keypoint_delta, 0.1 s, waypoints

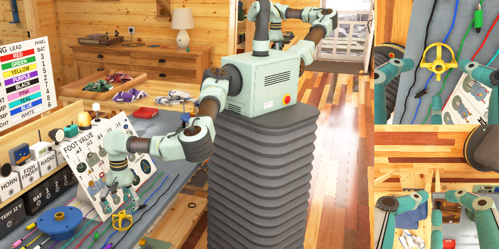R 460 431 2092, 0 100 0, -79 0 -61, 30, tips 0 -23 146, 20 12 147, -20 12 147. L -232 746 1150, 1 100 0, -90 1 -43, 76, tips 0 46 147, 40 -23 147, -40 -23 147. Base. Camera 1601, 0 36 93, 100 1 0

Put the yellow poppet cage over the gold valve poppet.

R501500500495500497503500503t500499501i500500500m500500500 L500502501499500499500501497t500500500i500500500m500500500 B500501500
